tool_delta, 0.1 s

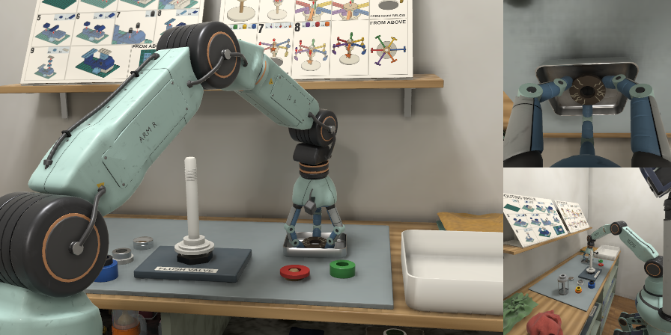R 122 419 1270, 3 99 14, -76 -7 65, 49, tips 0 -33 146, 29 17 146, -27 17 146. Base. Camera 450, -1 20 98, 100 3 0

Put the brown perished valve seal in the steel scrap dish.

R500500499500500500486t500499500i499500500m501500500 B500500500
